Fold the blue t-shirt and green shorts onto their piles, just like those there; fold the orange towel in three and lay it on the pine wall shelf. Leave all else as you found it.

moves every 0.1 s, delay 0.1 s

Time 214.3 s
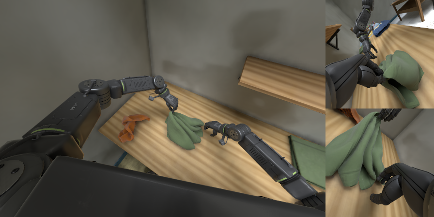C556 R572665317500600500449500586037t513515604i518564605m503564605r489565602l477566592e610603229 L514645343509599494414510549000t513463604i519454607m505463604r489461602l477460592e437578316 E510555

R490512505500496500500
R490515506500495500500
R489517507501494500500
R490519506500494500500
R490520505500494500500
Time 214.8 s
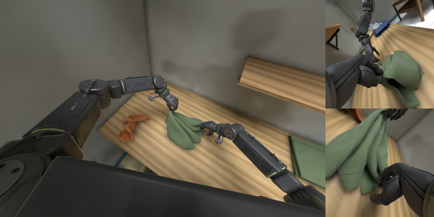C556 R568671319500600500443500582038t513514604i518565605m503565605r489565602l477566592e607606233 L514645343509599494414510549000t513463604i519454607m505463605r489461602l477460592e437578316 E510555

R492520504500494500500
R493521503
R495521502
R496520501500499499500
R497518501
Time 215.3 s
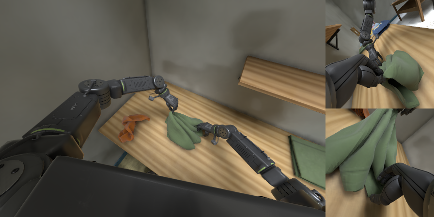C556 R565680321500600500438500579038t513514604i518565605m503565605r489565602l477566592e602610237 L514645343509599494414510549000t513463604i519454607m505463605r489461602l477460592e437578316 E510555

R497517500
R498513499
R499508499
hold
R500503499500500500500
